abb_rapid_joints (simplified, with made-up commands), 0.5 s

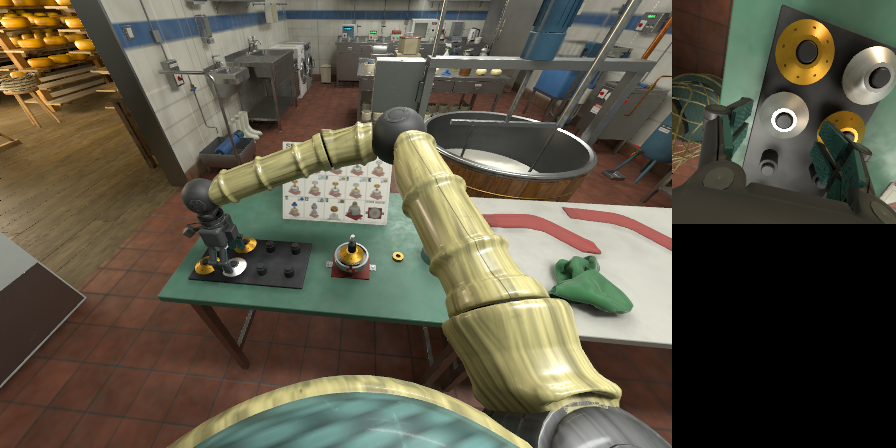R joints 102 11 71 96 101 72 12, 682 159 74, 0 0 -100, 93 -36 0, 84. Torso joints 599. Head -16 42. Camera 130 -23 653, 71 -20 -68, -28 -96 0
MoveAbsJ [102.3,11.4,70.9,96.3,100.9,72.5,12.3], v10, fine, tool0;
g_MoveTo 84.4;
Set_torso [598.5];
Set_head [-16.1,42.5];

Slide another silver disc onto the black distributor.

MoveAbsJ [100.0,10.8,69.5,95.6,98.7,70.8,12.6], v80, fine, tool0;
